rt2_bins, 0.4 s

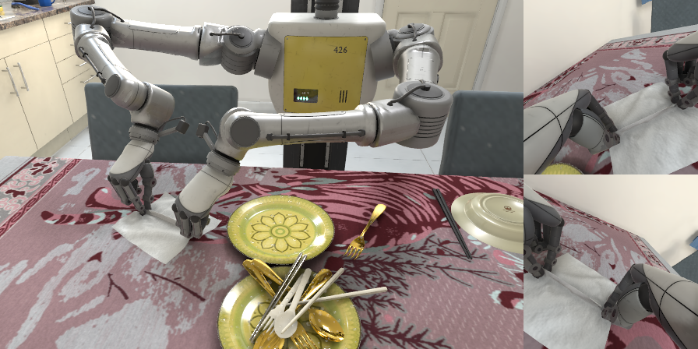R 517 -397 766, 9 11 -99, 89 -46 3, 0, tips 17 41 134, 18 55 136, 7 49 68, -11 47 60. L 585 -267 769, -13 -16 -98, -89 46 4, 0, tips 17 -41 134, 19 -57 135, 7 -48 74, -11 -45 65. Camera 1153 -59 1264, -84 -10 -53, -11 99 -1

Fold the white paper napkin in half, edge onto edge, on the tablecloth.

0 128 128 128 128 128 128 255 128 128 128 128 128 128 128 128 128 128 128 128 131 127 128 132 134 128 242 128 130 128 127 125 128 128 129 131 128 130 131
